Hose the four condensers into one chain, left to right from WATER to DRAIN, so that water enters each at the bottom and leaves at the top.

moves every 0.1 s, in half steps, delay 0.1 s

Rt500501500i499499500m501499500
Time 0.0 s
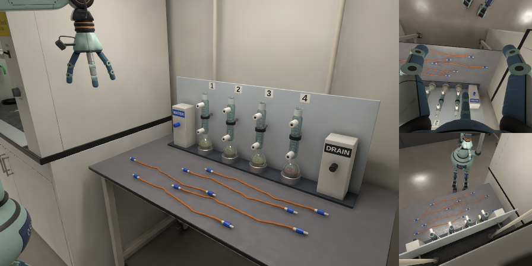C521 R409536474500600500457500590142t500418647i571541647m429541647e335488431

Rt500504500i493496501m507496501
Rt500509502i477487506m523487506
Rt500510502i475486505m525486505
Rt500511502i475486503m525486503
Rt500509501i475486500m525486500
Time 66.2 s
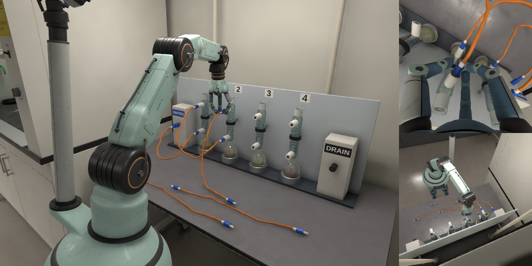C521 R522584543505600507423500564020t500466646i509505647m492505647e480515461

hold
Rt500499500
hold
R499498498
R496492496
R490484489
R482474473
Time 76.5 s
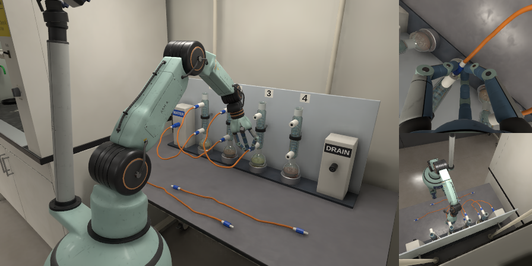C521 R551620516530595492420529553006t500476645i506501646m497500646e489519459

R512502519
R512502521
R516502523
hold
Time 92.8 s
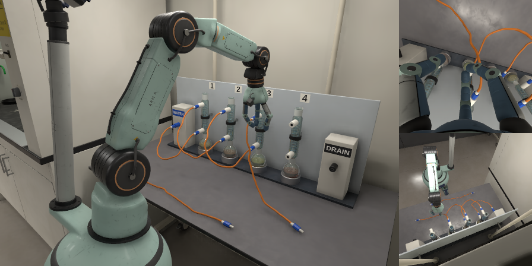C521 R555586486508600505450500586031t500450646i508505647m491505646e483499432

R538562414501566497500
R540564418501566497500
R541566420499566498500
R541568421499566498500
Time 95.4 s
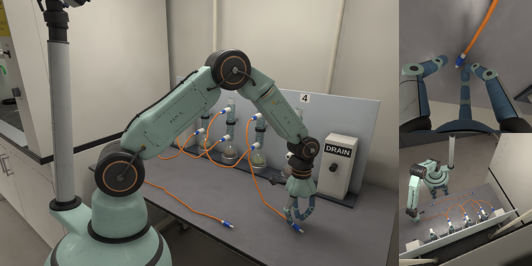C521 R581648433502600497582500558024t500456647i507503648m493503648e519524425

R500532500507496505500t500505500
R498526501503498501500t500505500
R498516501t500505500
R500508500t500505500
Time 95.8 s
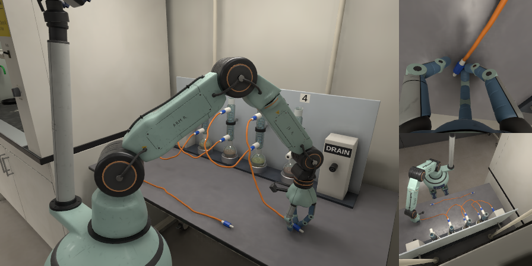C521 R581654433500600500580500559019t500462647i507503648m493503648e521528425

Rt500505500
R500500500t500505500
Rt500505500
Rt500505500
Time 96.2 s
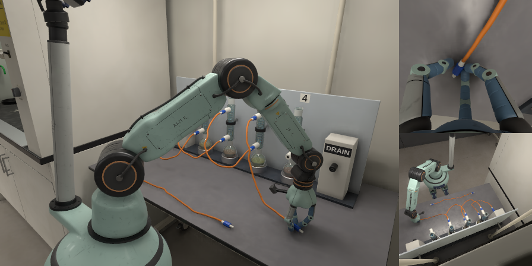C521 R581654433500600500580500559015t500468647i507503648m493503648e521528425

Rt500505500
Rt500505500
Rt500505500
Rt500513495i481490487m519490487
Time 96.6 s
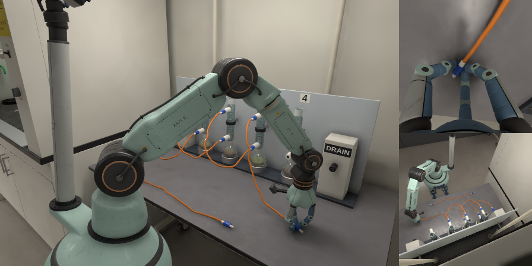C521 R581654433500600500580500559012t500473647i506503648m493503648e521528425

Rt500527486i466481469m533481469
Rt500536477i458477451m541477451
Rm541478452
R500498500i459477452
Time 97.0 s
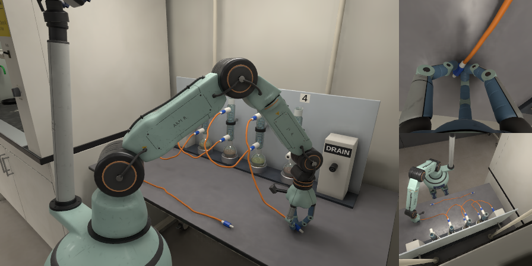C521 R581654433500600500580500559007t500476645i504502646m495502646e521528425

R501490502m541477453
R499478507
R495462521498494501500
R491450536496484502500
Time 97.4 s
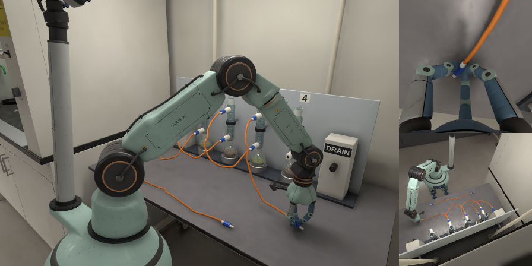C521 R581649435500600500579500561007t500476645i504502647m495502646e519525426

R493448548495466503500
R491454554491450504500
R491462554489440505500
R491466554488436504500
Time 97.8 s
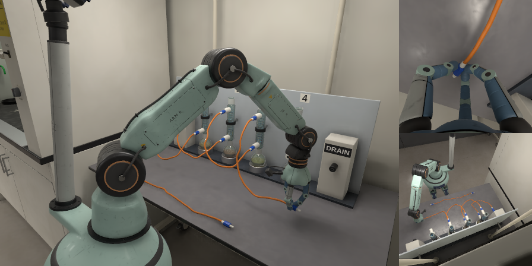C521 R579639446499600493554506584007t500476645i504502647m495502646e514522431

R490468552489434501500
R490468552488434499500
R491470554488434499500
R492472555487434497500
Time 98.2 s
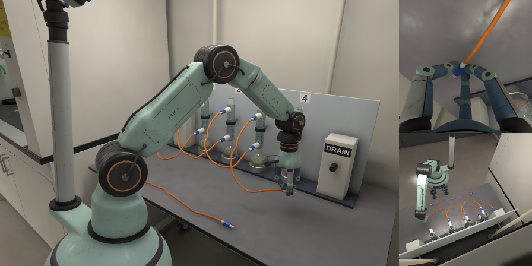C521 R577632457504599485507514599007t500476645i504502647m495502646e509520438

R494472555488434495500
R492472555490434494500
R492472555490434494500
R495474554491436491500
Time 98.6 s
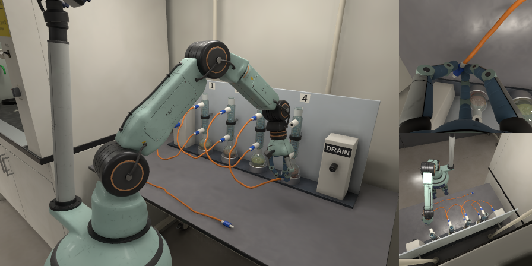C521 R576626469517597482460523589007t500476645i504502647m495502646e503517442

R498480550493440490500
R502480548496446491500
R506482548496458493500
R510486547497472495500
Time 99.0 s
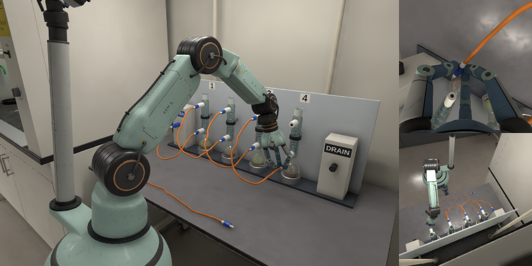C521 R576621480529595487430530565007t500476645i504502647m495502646e499515445

R511492537499486498500
R510496524500494500500
R507498510
hold
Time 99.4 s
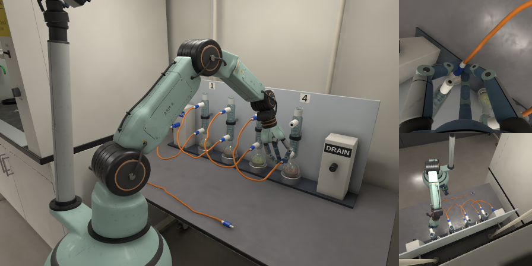C521 R578620486531595489426531559007t500476645i504502647m495502646e500517447

R500500500
hold
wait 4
R504500504503498496500
R512502510504498496500
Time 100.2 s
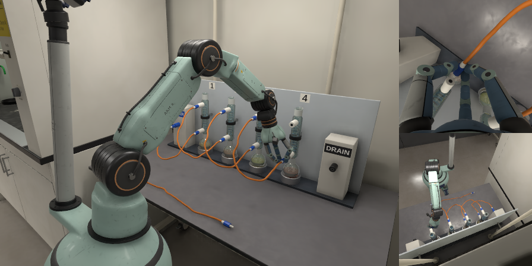C521 R579620486532594490426531560007t500476645i504502647m495502646e500517447

R514502515504498496500
R515502517503498496500
R512500516502498499500
R510500511
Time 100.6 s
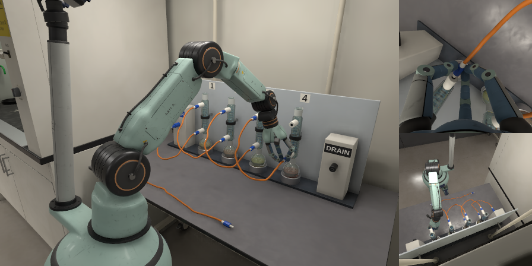C521 R582621490534594493426531559007t500476645i504502647m495502646e501519448

R505500506
hold
hold
R505500506
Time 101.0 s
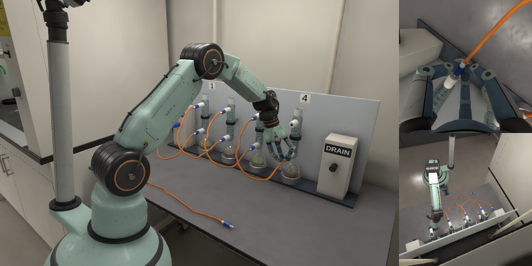C521 R582621490533594492426531559007t500476645i505502647m495502646e501519448

R508502512
R511502517
R512504519
R512502521
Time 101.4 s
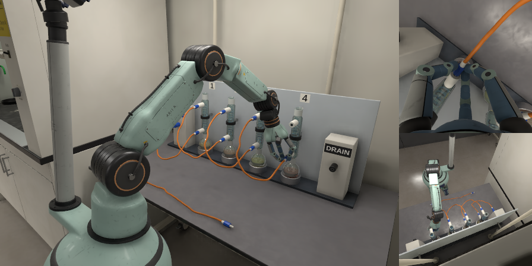C521 R583621491533594492426531560007t500476645i505502647m496502646e502521450

R513502522i458477451
hold
R510504515
hold
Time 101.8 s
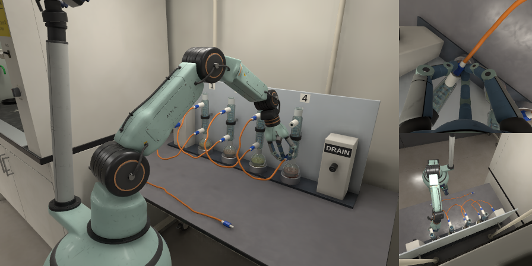C521 R584621492533594492426531560007t500476645i506501647m497501646e503522450

hold
R505502511
R503502505
R500500500
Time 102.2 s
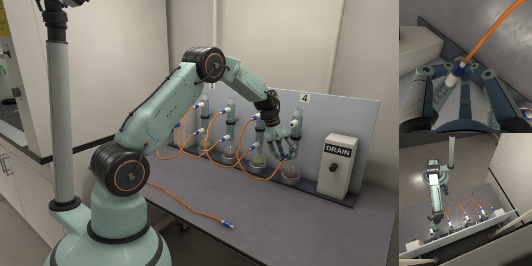C521 R584621492533594492426531560007t500476645i505502647m496501646e503522450

R498500496
R498500496
hold
hold
Rt500498498i485492488m514493489
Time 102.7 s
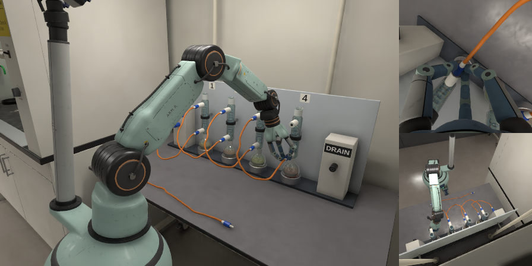C521 R584621492534594493426531559007t500476645i505502647m496502646e502521449

Rt500474500i504503500m496503500
Rt500473501
Rt500470500
Rt500487499
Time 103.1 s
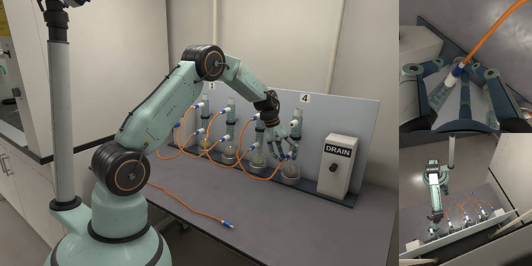C521 R584621492534594493426531559031t500449646i508504647m492504646e502521449

Rt500499500m498502501
Rt500507501m497502501
Rm499501500
Rm500499500
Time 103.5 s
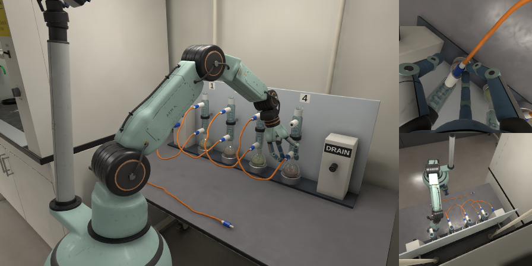C521 R584621492534594493426531559032t500449646i509505647m490506647e502521449

hold
Rm501499500
Rt500500501
R497498499
R492492497
R486480494
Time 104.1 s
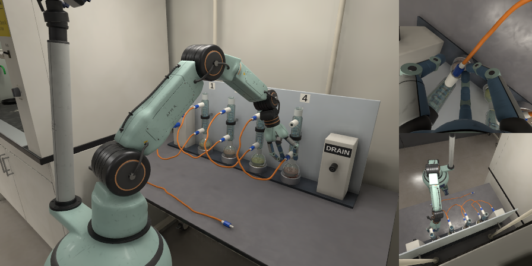C521 R583620491534594493426531559031t500450647i509505647m491505647e501520449

R475460486
R463442478500502500500
R451428469501512502500
R442424460503524505500
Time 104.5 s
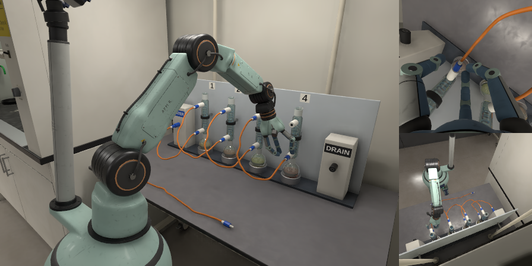C521 R575608487533594492428531562031t500450647i509505647m491505647e494510443

R432442449504540509500
R424466437507554510500
R423498431507562510500
R425522430509564509500
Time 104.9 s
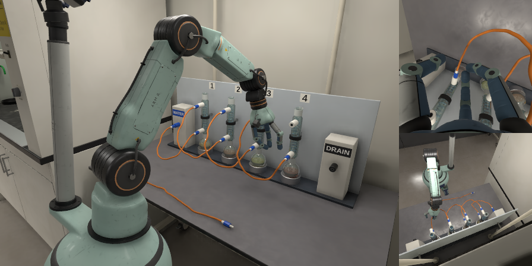C521 R559601474524596487454523585031t500450647i509505647m491505647e483501435

R427542429510564511500
R430552432511564508500
R433560437512566505500
R436564438513566505500
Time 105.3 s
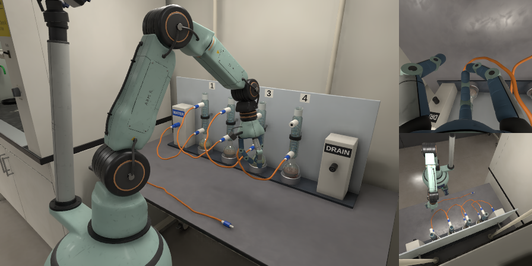C521 R544611459513598486499514599031t500450647i509505647m491505647e479497429

R439570441513564503500
R441574440513564503500
R444578445513562500500
R448578450512558496500t500499500
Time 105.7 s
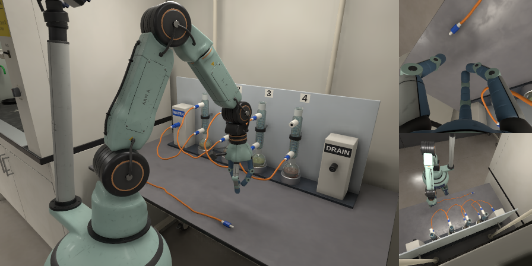C521 R531627447507599492545504589031t500450647i509505647m491505647e479496427

R454574456508544498500
R463564467504526500500
R479548479502512499500
R490532489
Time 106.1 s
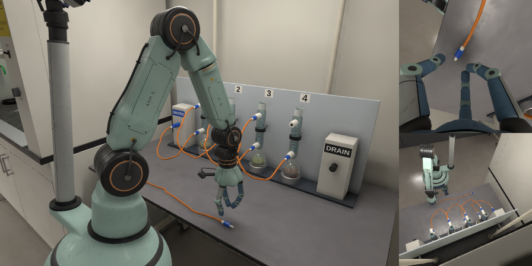C521 R523641439506600494564500576031t500449647i509505647m491505647e485499429

R496514496
R497504499
hold
hold
hold
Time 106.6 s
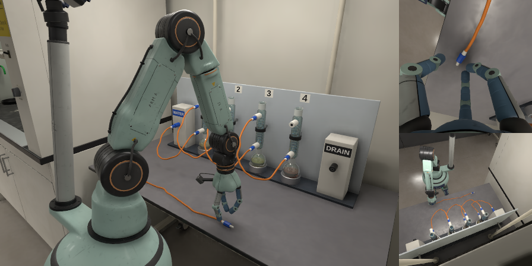C521 R522643439507600494564500577031t500449647i509505647m491505647e487500430

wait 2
R500506500t500505500i495498500m505497500
R500516500500502500500
R500528500i495498500
R500536500500502500500t500505500i497498499
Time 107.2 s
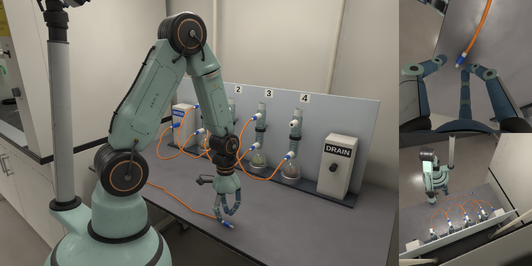C521 R522646439507600494565500576025t500454647i507503648m493503648e490502431

R498536501t500505500
R500530500t500505500
R500522500t500506500
R500516500t500506500
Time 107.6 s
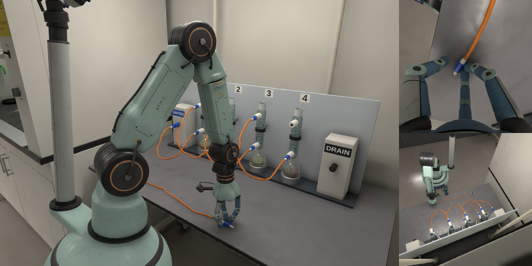C521 R522653439506600494566500576020t500460647i506502648m493502648e495507435

R500508500t500506500
R500504500t500506500
Rt500506500
Rt500506500
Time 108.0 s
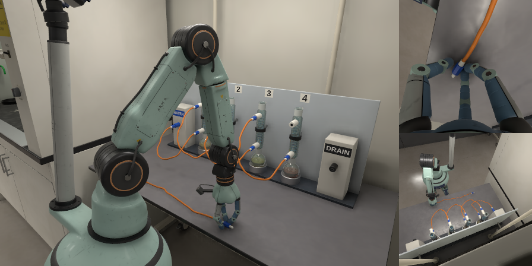C521 R522654439506600494565500576015t500467647i506502648m493502648e496508435

Rt500507499
Rt500507499
R500500500t500502499i497499498m504499498
Rt500514494i479489485m521489485
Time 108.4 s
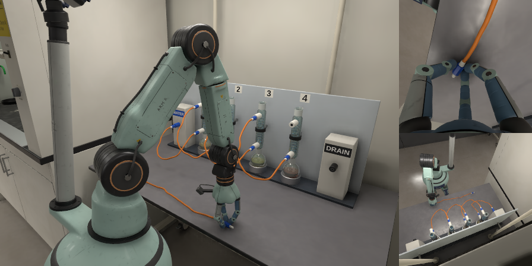C521 R522654439506600494566500576012t500473647i506503648m493503648e496508435

Rt500528486i466481468m535481467
Rt500537477i458477451m542477450
Rt500536478i459478452m541478451
Rm541478452
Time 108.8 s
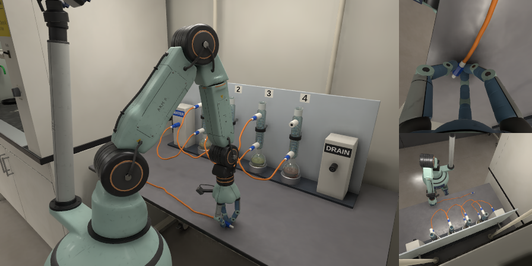C521 R522654439506600494566500576007t500475645i504501646m495501647e496508435

R500498500t500534479i460478453
R503488501
R506476504
R515458513500498500500
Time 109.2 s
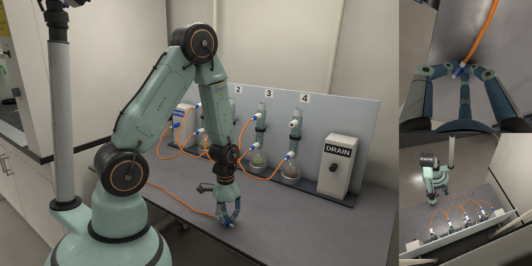C521 R522652439506600494565500576007t500476645i504501646m495501647e494506434

R529440522500492500500
R541426533500480500500
R551420540500466500500
R555418544500450500500
